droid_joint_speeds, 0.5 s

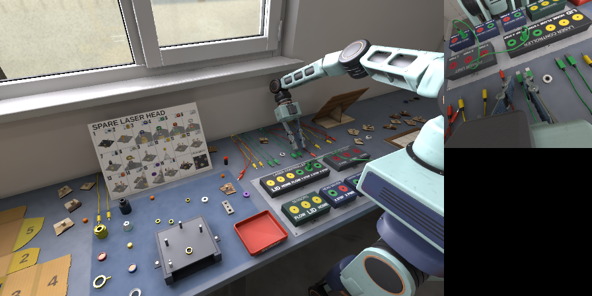R joints 20 89 43 48 -38 101 -160, 483 -20 40, -71 7 -70, 11 99 -1, 23. Torso joints 450. Base. Camera -118 592 587, 76 -32 -57, -41 -91 -4

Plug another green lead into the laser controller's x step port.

[-0.05, 0.11, -0.01, -0.22, 0.02, 0.04, -0.03, 0.83, 0.000, 0.000, 0.000, 0.000]
